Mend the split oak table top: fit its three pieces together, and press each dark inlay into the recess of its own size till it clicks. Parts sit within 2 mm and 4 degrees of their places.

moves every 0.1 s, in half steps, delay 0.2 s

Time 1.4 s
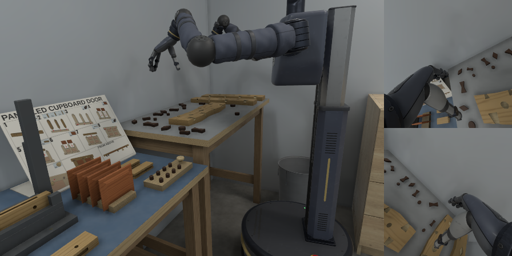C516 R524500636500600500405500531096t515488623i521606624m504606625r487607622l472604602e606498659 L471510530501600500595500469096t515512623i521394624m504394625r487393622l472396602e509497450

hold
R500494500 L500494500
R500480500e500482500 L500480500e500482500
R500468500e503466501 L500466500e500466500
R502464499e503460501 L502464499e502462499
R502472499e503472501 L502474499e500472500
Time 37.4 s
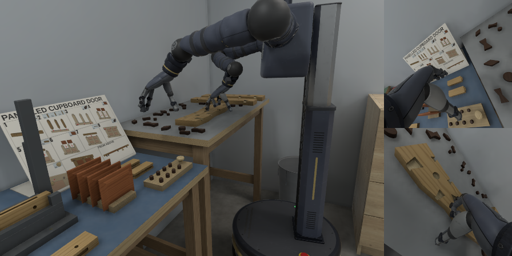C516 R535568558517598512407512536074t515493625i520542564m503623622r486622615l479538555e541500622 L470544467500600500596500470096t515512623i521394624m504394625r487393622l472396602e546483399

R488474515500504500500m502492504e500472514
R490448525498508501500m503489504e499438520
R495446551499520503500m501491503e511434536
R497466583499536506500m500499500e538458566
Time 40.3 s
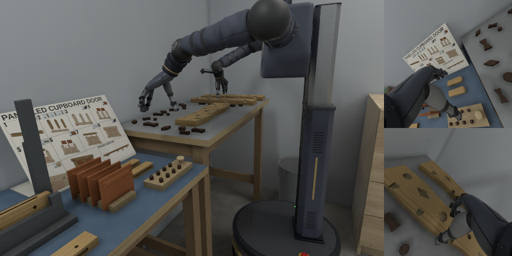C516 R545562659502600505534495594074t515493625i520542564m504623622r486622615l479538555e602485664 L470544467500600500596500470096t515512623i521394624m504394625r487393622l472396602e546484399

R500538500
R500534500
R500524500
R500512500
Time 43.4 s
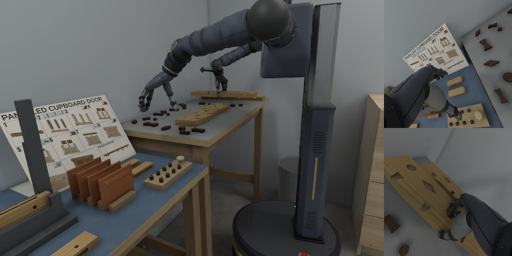C516 R545560659501600504534495594053t513507625i520542564m503609625r486607621l479538555e603485664 L470544467500600500596500470096t515512623i521394624m504394625r487393622l472396602e546484399

R464492442500468500500e461494495
R451492425500458500500e450498492
R448494417502454499500e443504490
R448494417502452499500e441502486
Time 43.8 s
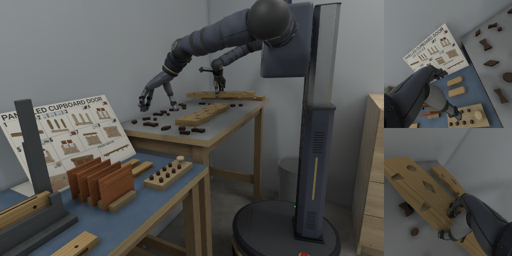C516 R539559650501600505517495598053t513507625i520542564m502609625r485607621l479538555e599485664 L470544467500600500596500470096t515512623i521394624m504394625r487393622l472396602e546483399

R449496419500452500500e441498483
R449494419500454500500
R450494420500454500500
R450494420500454500500
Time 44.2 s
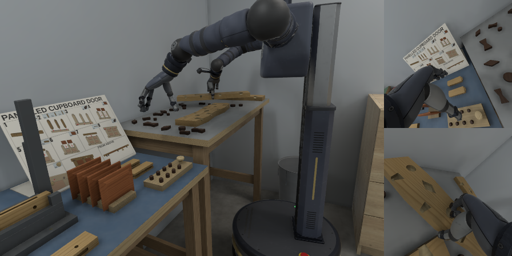C516 R527559632499600505481495598053t513507625i520542564m502609625r486607621l479538555e585485661 L470544467500600500596500470096t515512623i521394624m504394625r487393622l472396602e546483399

R448494421500454500500e446494476
R450494423500454500500e447490475
R450494423501452502500e454496473 Le502502499
R450492423501452502500e456494474
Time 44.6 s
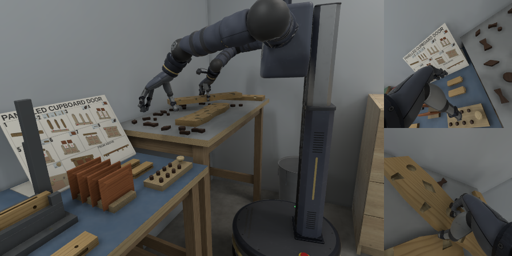C516 R516559615498600504448495585053t513507625i520542564m502609625r486607621l479538555e573486655 L470544467500600500596500470096t515512623i521394624m504394625r487393622l472396602e546483399

R451492425500454500500e459492474
R450494427500454500500e460492471
R450494427499454503500e462494472 Le500504500
R450496427499454503500e464496471 Le500498500
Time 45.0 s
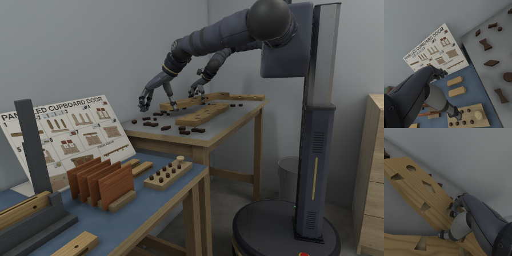C516 R504559598497600503421496561053t513507625i520542564m502609625r486607621l479538555e563485649 L470544467500600500596500470096t515512623i521394624m504394625r487393622l472396602e546483399

R457512438501460502500e467506471 Le500494500
R467532453500470500500e472518473
R484542475498484501500e483522482
R496540493499494503500e495524492
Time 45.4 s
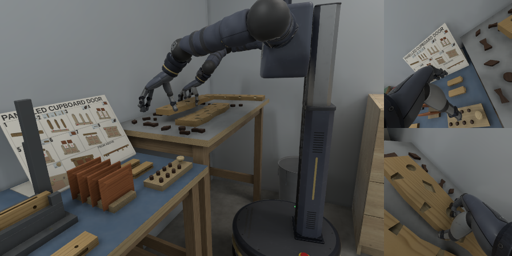C516 R494562583496600502406495532053t513507625i520542564m503609625r486607621l479538555e555485643 L470544467500600500596500470096t515512623i521394624m504394625r487393622l472396602e546483399

R501526502e499520496
R503510501e501512497
R503504501e499502498
R502502499
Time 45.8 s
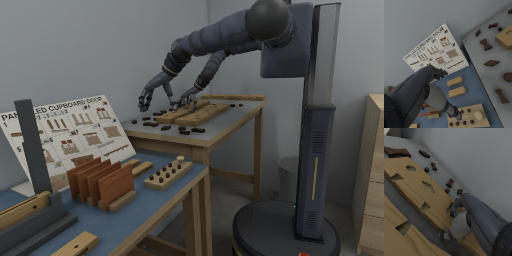C516 R492570581496600501404495528053t513507625i520542564m503609625r486607621l479538555e552490640 L470544467500600500596500470096t515512623i521394624m504394625r487393622l472396602e546483399

hold
hold
hold
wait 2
R503492501
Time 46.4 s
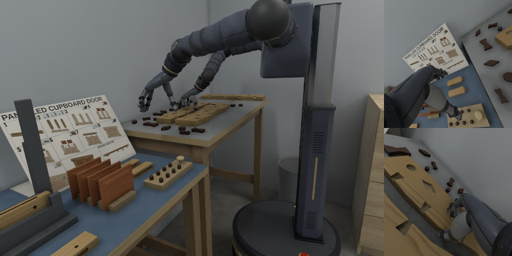C516 R492572581495600501404495528053t513507625i520542564m503609625r486607621l479538555e552491640 L470544467500600500595500470096t515512623i521394624m504394625r487393622l472396602e546483399

hold
hold
hold
Rt505488500m500515497r498513495
Rt507480498m500519494r497520492
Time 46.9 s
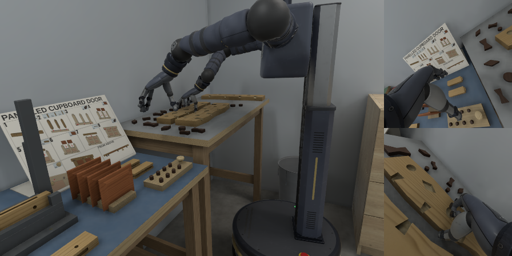C516 R493571581495600501404495528053t513507625i520542564m503609625r486607621l479538555e553490640 L470544467500600500596500470096t515512623i521394624m504394625r487393622l472396602e546483399

Rt510474495m500523491r497522489
R503506501t503489497m500506497r500506497
Rt496504500m501495502r502493504
Rt494514501m501490505r503489506
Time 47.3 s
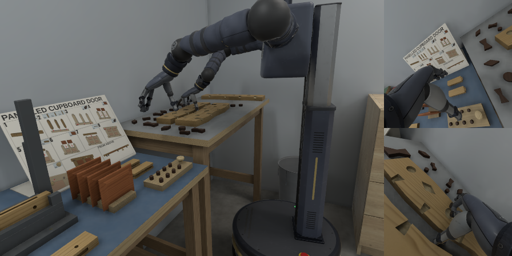C516 R492570581494600502404494528081t520489624i520542564m503630619r483627612l479538555e552490640 L470544467500600500596500470096t515512623i521394624m504394625r487393622l472396602e546483399

Rt495513501r502492504
Rt497505500
Rt498498500
hold
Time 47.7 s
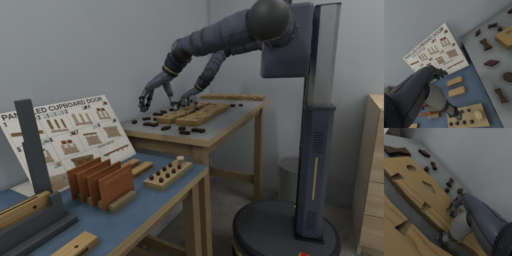C516 R493571581495600501404495528065t515501624i520542564m503621623r486616618l479538555e552491640 L470544467500600500596500470096t515512623i521394624m504394625r487393622l472396602e546483399

Rt499498500
hold
R500498500498500497500
R497492502495500482500
R491482504491500465500
R491478501489500462500
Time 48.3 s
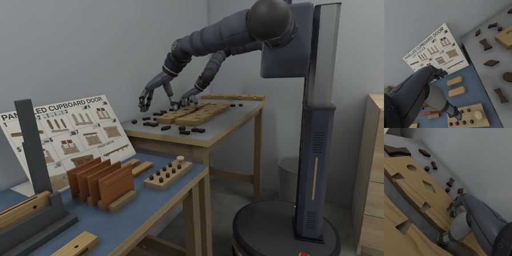C516 R493571581496600501404496528067t513498624i520542564m503620623r486615618l479538555e552490640 L470544467500600500596500470096t515512623i521394624m504394625r487393622l472396602e546483399

R496480498490500466500
R509488492494500480500
R523496487497500492500e500492500
R527500487e501494502 Le500500500
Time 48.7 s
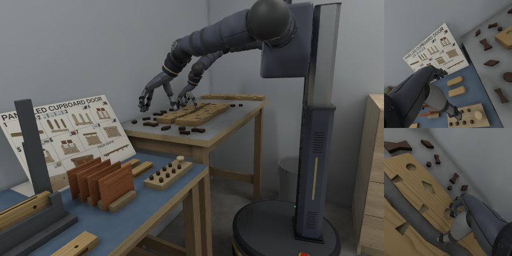C516 R492567581522597494407523527067t513498624i520542564m503620623r486615618l479538555e550485638 L470544467500600500596500470096t515512623i521394624m504394625r487393622l472396602e546483399

R526502488m501497500r502496502e501498502
R518500491m502495501r503493504
Rm502491502r503489506
Rm502490502r502487506
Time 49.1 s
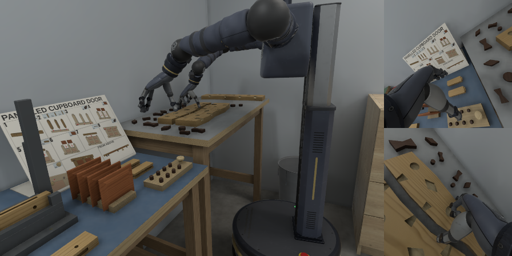C516 R496567579525597493407526527069t513498624i520542564m503624622r486619616l479538555e550484638 L470544467500600500595500470096t515512623i521394624m504394625r487393622l472396602e546484399

Rm501491503r501487505
Rm499494503r500489503
Rm498500502r499495500
Rm496506500r498501497
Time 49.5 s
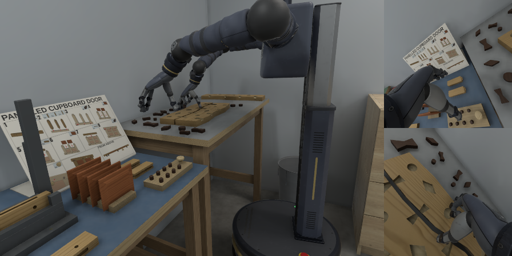C516 R497566579525597493407526527065t513498624i520542564m506615623r488612621l479538555e550483638 L470544467500600500596500470096t515512623i521394624m504394625r487393622l472396602e546483399

Rm497509498r497506495
Rm500505498r497511494
R507500496m502501499r499508497
R512500492m502499499r501502501
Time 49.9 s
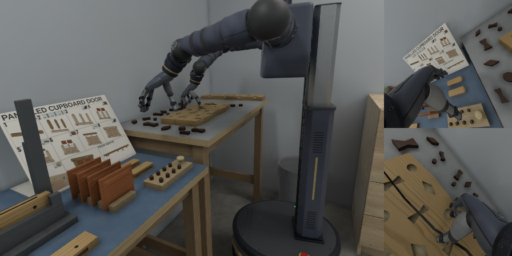C516 R498567578525597493407526527067t513498624i520542564m502620624r486612618l479538555e550483638 L470544467500600500596500470096t515512623i521394624m504394625r487393622l472396602e546483399

R512500492r502497503
R510500493m500499500r502496503
R508500495m501496501r502496502
Rm501493502r502492504
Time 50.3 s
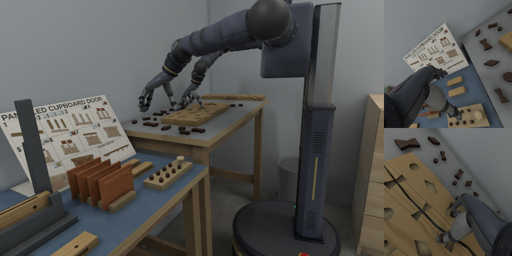C516 R499567577525597493407526527069t513498624i520542564m504622622r485619617l479538555e550484638 L470544467500600500596500470096t515512623i521394624m504394625r487393622l472396602e546483399

Rm501491503r502490505
Rm501491503r502488505
Rm501492503r502488504
Rm501495502r501491502
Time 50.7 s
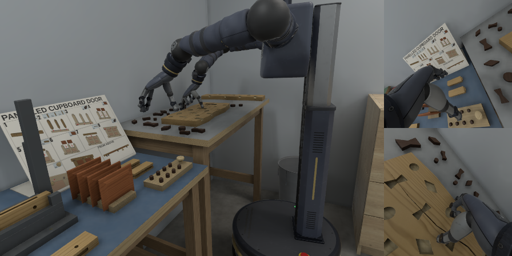C516 R500567577525597493407526527067t513498624i520542564m504620623r487616619l479538555e550484638 L470544467500600500595500470096t515512623i521394624m504394625r487393622l472396602e546483399

Rm500499501r501495501
Rm499504499r500499499
Rm498508497r499504498
Rm499508497r498506497
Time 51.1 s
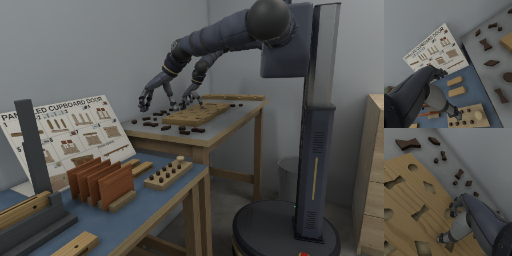C516 R500567577525597493407526527065t513498624i520542564m505616625r488611620l479538555e550484638 L470544467500600500596500470096t515512623i521394624m504394625r487393622l472396602e546483399

R497498502m500502499r498508497
R488494508m501498501r499503499
R493474514501504502500r501499501
R506450524499510503500r501496502
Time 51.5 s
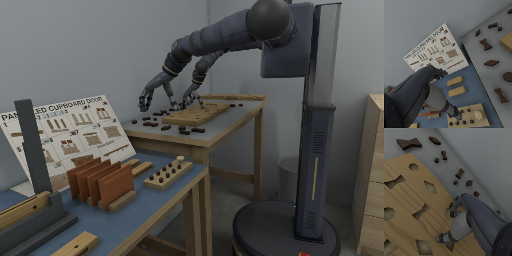C516 R500567576525597493407526527069t513498624i520542564m503623622r486618617l479538555e550484638 L470544467500600500596500470096t515512623i521394624m504394625r487393622l472396602e546483399

R529450548501518504500m500499500e540464539
R548468576503528505500 Le500500500
R556488590503534505500
R557498594503536505500
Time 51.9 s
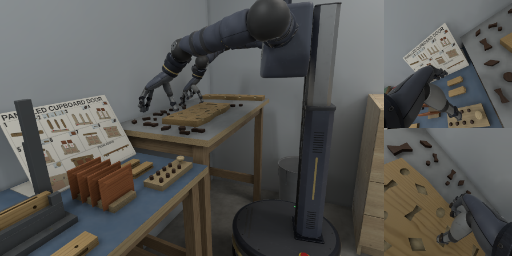C516 R502558583523597491409524534068t513498624i520542564m504621623r486616618l479538555e555479643 L470544466500600500596500470096t515512623i521394624m504394625r487393622l472396602e546483399

R557498594503536505500e582498549
R558500591503536505500e582496542
R556500590505536504500e585500538
R556500593505536504500e584502529
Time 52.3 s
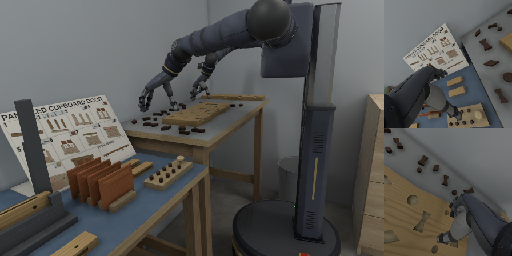C516 R514557603515598488421519558068t513498624i520542564m504620623r486616618l479538555e573478655 L470544467500600500595500470096t515512623i521394624m504394625r487393622l472396602e546483399

R556502593507536503500
R556500593507536503500
R558502591507536503500
R556500590507536503500
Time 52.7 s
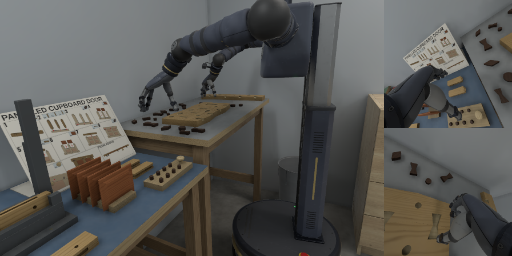C516 R526557623508599489439514578068t513498624i520542564m504620623r486616618l479538555e592478663 L470543467500600500596500470096t515512623i521394624m504394625r487393622l472396602e546483399

R555500591507536503500
R556500593508536502500
R556500593508536502500
R555500591508536502500
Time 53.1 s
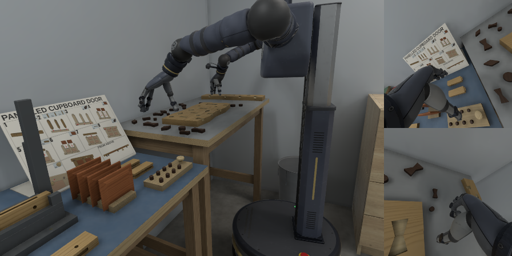C516 R538557644503600491463509592068t513498624i520542564m504620623r486616618l479538555e612481665 L470544467500600500595500470096t515512623i521394624m504394625r487393622l472396602e546483399

R555500591507536500500
R555500591507536500500
R555500591507536500500
R555500591509536499500
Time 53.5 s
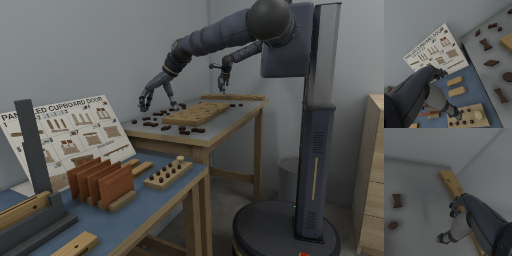C516 R550557664500600496489504599068t513498624i520542564m504620623r486616618l479538555e627482663 L470544467500600500595500470096t515512623i521394624m504394625r487393622l472396602e546483399

R554504589509536499500
R553508588509536499500
R539516567506528498500
R524526540503516498500
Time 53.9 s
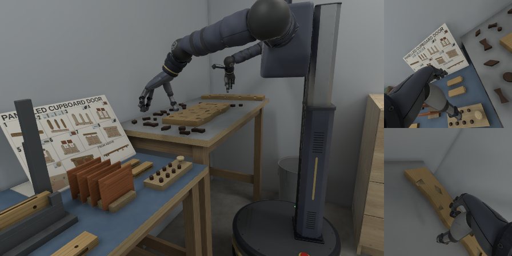C516 R563557685500600502517498598068t513498624i520542564m504620623r486616618l479538555e634482661 L470544467500600500596500470096t515512623i521394624m504394625r487393622l472396602e546483399

R508520516502506499500
R502508503
hold
hold
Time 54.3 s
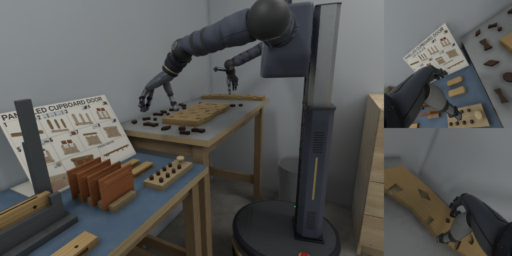C516 R569562695502600505531495595068t513498624i520542564m504620623r486616618l479538555e634482662 L470544467500600500596500470096t515512623i521394624m504394625r487393622l472396602e546483399

hold
hold
R497500499
R497500499
hold
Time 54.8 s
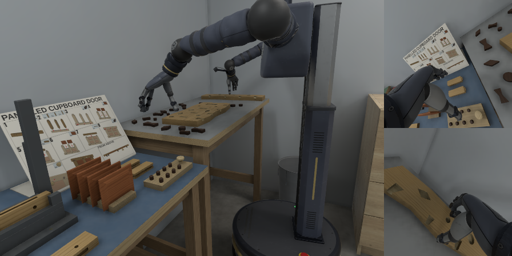C516 R569562695502600505531495595068t513498624i520542564m504620623r486616618l479538555e634482661 L470544467500600500596500470096t515512623i521394624m504394625r487393622l472396602e546483399

hold
R500512500
R500522500
R500532500
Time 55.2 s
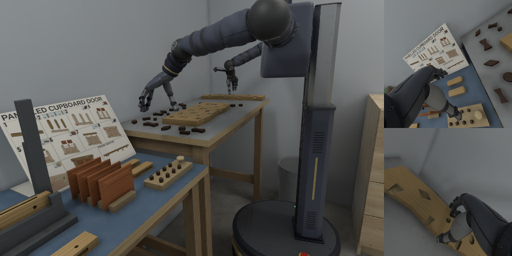C516 R568562695501600505531495595068t513498624i520542564m504620623r486616618l479538555e634482662 L470544467500600500596500470096t515512623i521394624m504394625r487393622l472396602e546483399

R500538500
R500534500
R500524500
R502514499
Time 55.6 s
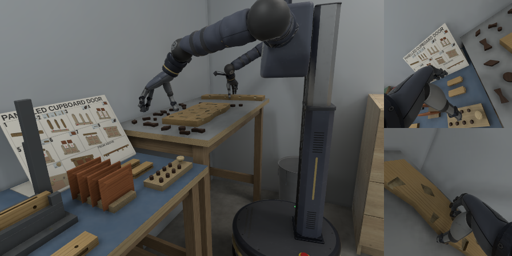C516 R568569695502600505531495595068t513498624i520542564m504620623r486616618l479538555e631483662 L470544467500600500596500470096t515512623i521394624m504394625r487393622l472396602e546483399

hold
hold
hold
Rt502516500m500485503r501487503
Rt504525500m500481504r501483504
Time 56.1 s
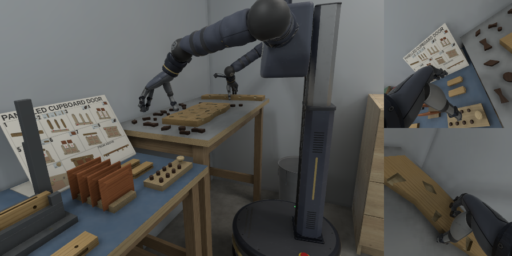C516 R569572695502600505531495595068t513498624i520542564m504620623r486616618l479538555e629483663 L470544467500600500596500470096t515512623i521394624m504394625r487393622l472396602e546483399

Rm500482503r501484503
Rt504534496m500482501r500484502
Rt505545492m500478502r501479502
Rt504545491r501477502
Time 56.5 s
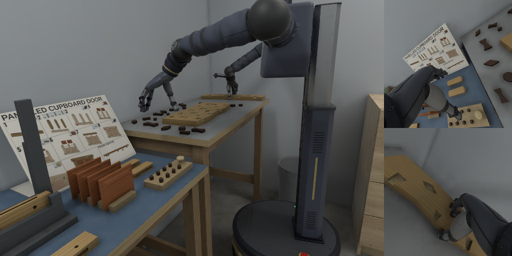C516 R569572695502600505531495595054t515506625i520542564m504609625r487605621l479538555e629483663 L470544467500600500596500470096t515512623i521394624m504394625r487393622l472396602e546483399

Rt503544491r501477502
Rt502543491
hold
hold
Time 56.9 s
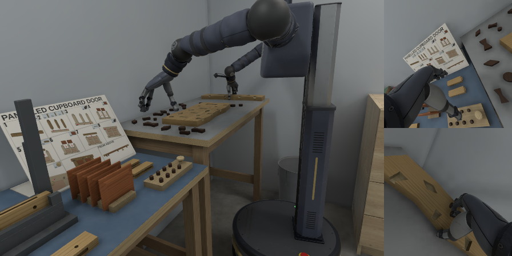C516 R569572695501600504530495595053t518508625i520542564m503609625r486604621l479538555e629483663 L470544467500600500596500470096t515512623i521394624m504394625r487393622l472396602e546483399

hold
hold
hold
R500494500
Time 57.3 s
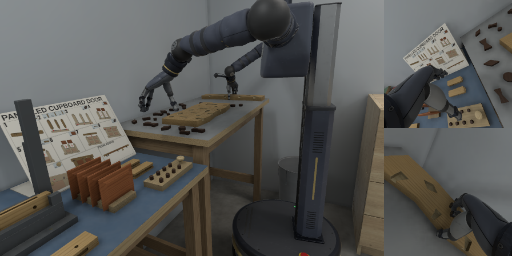C516 R569572695501600504530495595053t519508625i520542564m503609625r485604621l479538555e629483663 L470544467500600500596500470096t515512623i521394624m504394625r487393622l472396602e546483399

R500486500
R498470501
R497452499
R501442497
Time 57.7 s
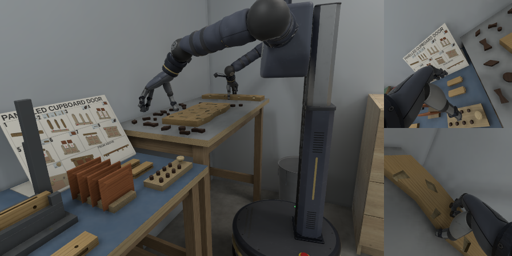C516 R569571695502600504531496595052t522508626i520542564m502609625r485603621l479538555e630483663 L470544467500600500596500470096t515512623i521394624m504394625r487393622l472396602e546483399

R501440497
R501460497
hold
R500496500
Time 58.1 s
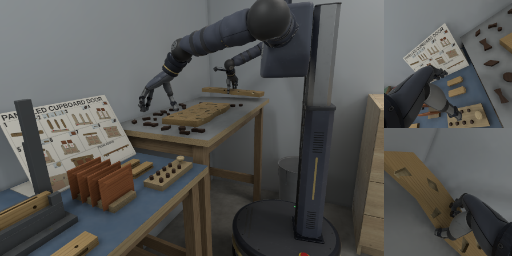C516 R568560695501600505531495595052t523508626i520542564m502609625r485602622l479538555e634482661 L470543467500600500596500470096t515512623i521394624m504394625r487393622l472396602e546483399

hold
R499492496
R498488489500492500500
R495484482500482500500
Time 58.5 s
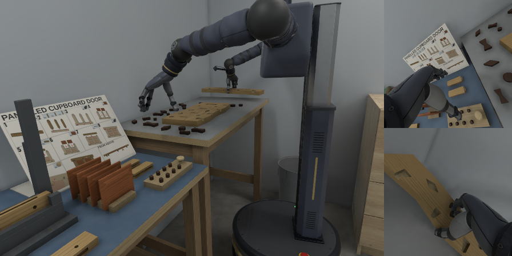C516 R568560695501600504531495595052t523508626i520542564m502609625r485602622l479538555e635482661 L470544467500600500596500470096t515512623i521394624m504394625r487393622l472396602e546483399

R489480469502470499500
R484480458502458499500
R484484453500454500500
R485490455501454502500
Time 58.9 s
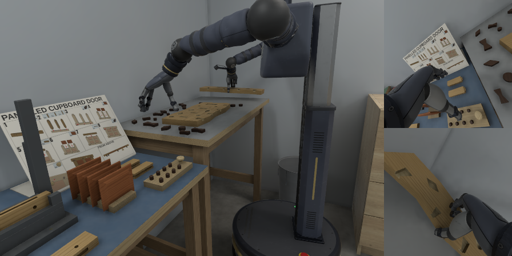C516 R566558690501600505514495599052t524509626i520542564m501609625r484602622l479538555e638482660 L470543467500600500596500470096t515512623i521394624m504394625r487393622l472396602e546483399

R485494455501454502500e529500486
R486496454500454500500e529502486
R488494456500454500500e526500485
R488492456501454502500e528498484
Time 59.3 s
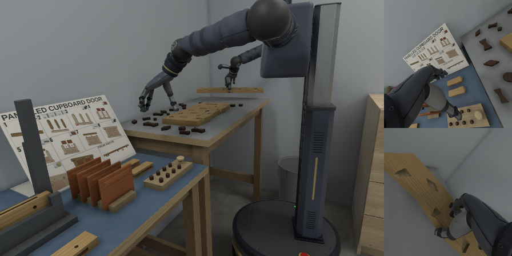C516 R563557680499600504479495598052t524509626i520542564m501609625r484602622l479538555e644481658 L470544467500600500596500470096t515512623i521394624m504394625r487393622l472396602e546483399

R488494456501454502500e525498486
R489494457500454500500e521498489
R489494457500454500500e519496490
R487494458501454502500e518494491
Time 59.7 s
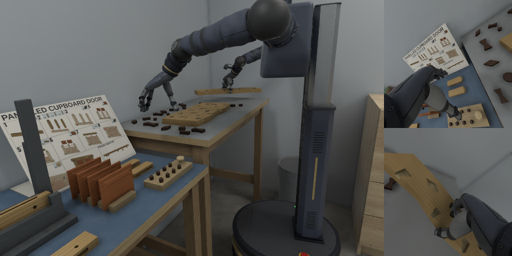C516 R560557671497600504446495584052t524509626i520542564m501609625r484602622l479538555e650481655 L470544467500600500596500470096t515512623i521394624m504394625r487393622l472396602e546483399

R490494459501454502500e515496490
R491494458500454500500
R491492458500454500500
R490492459501454502500
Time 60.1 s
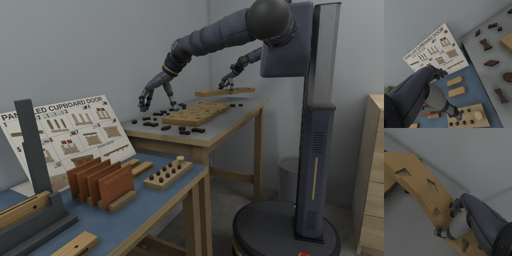C516 R557557662496600503420495560052t524509626i520542564m501609625r484602622l479538555e654480653 L470544467500600500595500470096t515512623i521394624m504394625r487393622l472396602e546483399

R490494459501454502500
R491496458500454500500
R491494458500454500500
R491494461501454502500
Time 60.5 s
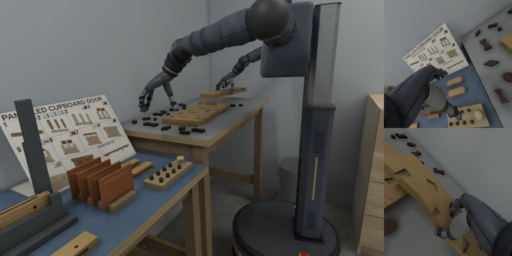C516 R555557653495600501404495528052t524509626i520542564m501609625r484602622l479538555e654477653 L470544467500600500596500470096t515512623i521394624m504394625r487393622l472396602e546483399

R491494461501454502500
R493494459500454500500
R494494458500454500500
R494494458499454503500
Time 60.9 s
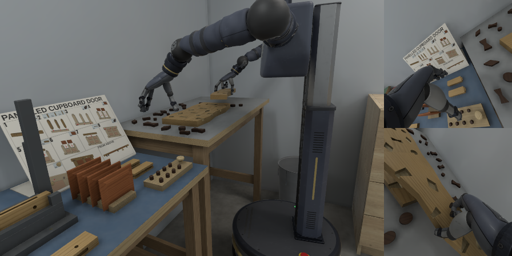C516 R553557644495600500400495494052t524509626i520542564m501609625r484602622l479538555e651474654 L470544467500600500595500470096t515512623i521394624m504394625r487393622l472396602e546483399

R493494457499452503500e479518509
R494494458500452500500
R493494457500454500500
R494494458501454502500
